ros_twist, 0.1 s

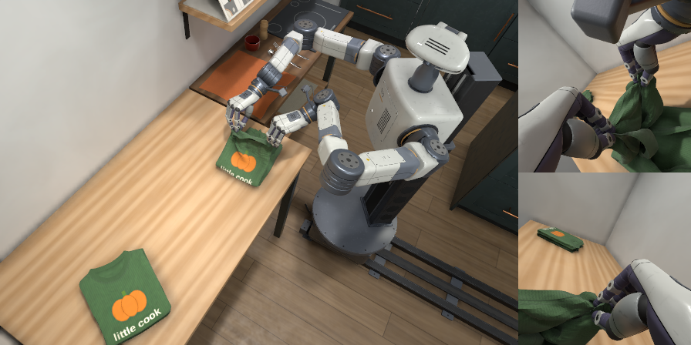R 640 -19 945, 26 45 -85, 78 42 46, 1, tips 15 31 124, 21 48 125, 2 47 125, -13 47 122, -27 49 110. L 520 43 955, 39 14 -91, -89 -21 -41, 0, tips 15 -39 124, 21 -50 126, 4 -50 125, -13 -47 122, -27 -49 109. Base. Camera 703 823 1917, -11 -55 -83, -99 9 7

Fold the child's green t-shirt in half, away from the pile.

right_twist: {linear: {x: -0.027, y: -0.050, z: -0.048}, angular: {x: 0.06, y: -0.04, z: 0.00}}
right_gripper: {position: 0.000}
right_thumb: {thumb_x: 0.000, thumb_y: 0.000, thumb_z: 0.000}
right_index: {index_x: 0.000, index_y: 0.000, index_z: 0.000}
right_middle: {middle_x: 0.000, middle_y: 0.000, middle_z: 0.000}
right_ring: {ring_x: 0.000, ring_y: 0.000, ring_z: 0.000}
right_little: {little_x: 0.000, little_y: 0.000, little_z: 0.000}
left_twist: {linear: {x: -0.031, y: -0.046, z: -0.052}, angular: {x: 0.05, y: -0.06, z: 0.01}}
left_gripper: {position: 0.000}
left_thumb: {thumb_x: 0.000, thumb_y: 0.000, thumb_z: 0.000}
left_index: {index_x: 0.000, index_y: 0.000, index_z: 0.000}
left_middle: {middle_x: 0.000, middle_y: 0.000, middle_z: 0.000}
left_ring: {ring_x: 0.000, ring_y: 0.000, ring_z: 0.000}
left_little: {little_x: 0.000, little_y: 0.000, little_z: 0.000}
cmd_vel: {linear: {x: 0.000, y: 0.000}, angular: {z: 0.00}}
